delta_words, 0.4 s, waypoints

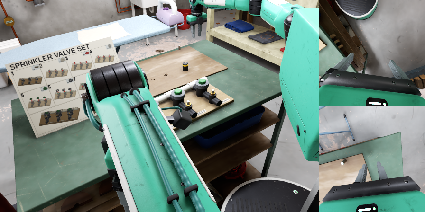R 179 548 1410, -1 100 0, 92 1 40, 31. L -75 389 283, 0 100 0, -16 0 -99, 110. Base. Camera 629, -5 61 79, 100 8 0

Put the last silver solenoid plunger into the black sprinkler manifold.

R right 0 L right 0 tipaway 0 B500500571
